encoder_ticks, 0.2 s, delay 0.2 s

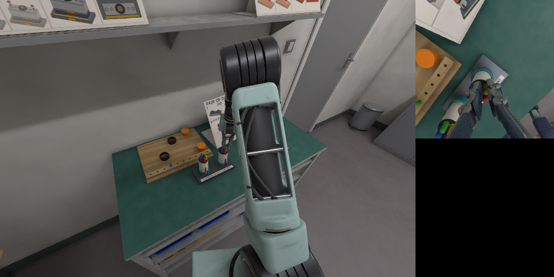R joints -12 38 -19 96 17 47 -2, 559 -9 145, 2 2 -100, -21 -98 -3, 11. Torso joints 394. Base. Camera 2 129 735, 72 -5 -69, -7 -100 0
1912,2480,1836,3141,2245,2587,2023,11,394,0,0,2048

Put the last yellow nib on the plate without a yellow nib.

1911,2480,1836,3142,2245,2586,2023,26,394,0,0,2048
